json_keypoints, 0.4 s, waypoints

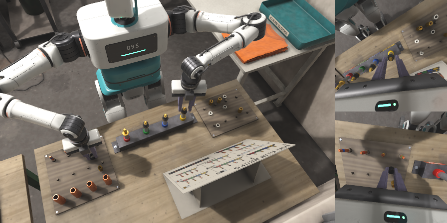R 390 -282 30, 0 0 -100, 0 100 0, 19. L 360 148 123, 0 0 -100, 32 95 0, 32. Base. Camera 831 -149 991, -47 22 -85, 37 93 3
{"right": {"points": [389.2, -282.3, 150.1, 389.6, -301.5, 30.1, 389.6, -262.8, 30.1]}, "left": {"points": [360.2, 148.2, 242.8, 368.1, 172.5, 122.7, 351.3, 123.5, 122.9]}, "base": [0.0, 0.0, 0.000]}

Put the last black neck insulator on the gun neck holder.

{"right": {"points": [386.0, -254.8, 221.4, 386.2, -264.9, 101.4, 386.2, -244.9, 101.4]}, "left": {"points": [368.4, 197.3, 272.3, 371.0, 222.5, 152.2, 365.4, 171.0, 152.4]}}
